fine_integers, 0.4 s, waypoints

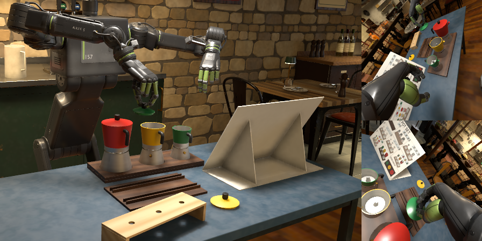R 602 -120 253, 0 0 -100, 88 47 0, 9, tips 15 34 123, 24 57 125, 6 59 125, -10 42 56, -22 42 51. L 474 251 249, -1 0 -100, -64 77 1, 39, tips 15 -20 124, 23 -74 125, 6 -74 125, -10 -40 66, -21 -39 60. Base. Camera 1726 -921 567, -74 63 -26, 63 77 6
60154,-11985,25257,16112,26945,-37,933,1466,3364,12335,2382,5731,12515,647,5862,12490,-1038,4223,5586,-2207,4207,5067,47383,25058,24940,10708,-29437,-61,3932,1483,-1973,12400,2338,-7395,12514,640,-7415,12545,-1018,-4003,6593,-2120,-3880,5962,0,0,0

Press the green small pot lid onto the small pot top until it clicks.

56488,1807,21612,12702,28681,-16,0,1698,4820,11815,2230,4897,12223,614,5247,12241,-1063,4246,5570,-2169,4209,5050,47411,25142,24941,10710,-29437,-49,3868,1494,-1985,12442,2335,-7399,12511,637,-7493,12522,-1024,-3998,6577,-2087,-3875,5970,-17,-7,-3
